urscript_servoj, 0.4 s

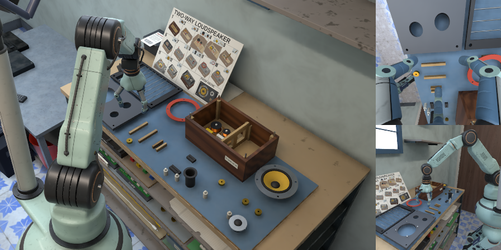R joints -39 34 94 -6 46 76, 408 336 118, 0 1 -100, 83 -56 0, 92, tips 0 -54 147, 47 27 147, -47 27 147. Torso joints 288. Base. Camera -233 -644 1115, 49 52 -70, 73 -68 0
servoj([-0.6726, 0.5894, 1.6433, -0.0992, 0.8066, 1.3344])
rq_move(90)
set_thumb([0.000, -0.054, 0.147])
set_index([0.047, 0.027, 0.147])
set_middle([-0.047, 0.027, 0.147])
set_torso([0.288])
set_base([0.000, 0.000, 0.0000])

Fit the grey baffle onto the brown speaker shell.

servoj([-0.8433, 0.7067, 1.5154, -0.1220, 0.8366, 1.2726])
